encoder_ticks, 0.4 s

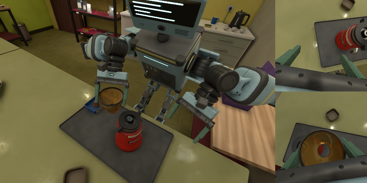R joints 125 12 -67 90 -111 90 44, 585 36 252, 48 28 -83, 51 -86 0, 98. L joints 151 70 -95 120 -86 82 35, 495 310 232, 43 -12 -89, -28 -96 0, 110. Torso joints 337. Base. Camera 821 310 633, -62 -40 -67, -60 80 7
3474,2183,1285,3074,781,3073,2549,98,3765,2840,963,3416,1073,2980,2449,110,337,0,0,2048

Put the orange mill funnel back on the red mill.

3481,2081,1276,3004,779,3032,2500,96,3765,2839,963,3416,1073,2980,2450,110,337,0,0,2048
